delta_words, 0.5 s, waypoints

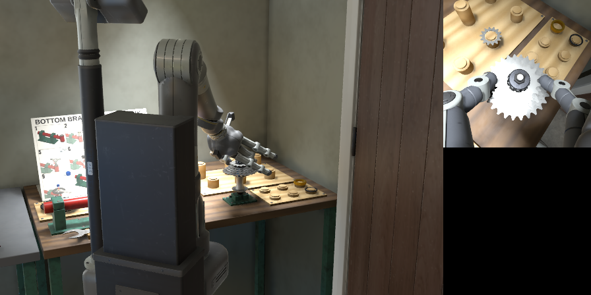R 53 548 1818, 37 71 60, 87 -3 -50, 64, tips 0 -43 176, 30 124 157, 0 44 179, -30 123 159. Base. Camera 683, 0 26 96, 100 1 0

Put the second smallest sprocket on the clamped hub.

R open 5t500497500i500500500m500503500r500501500 B500500500
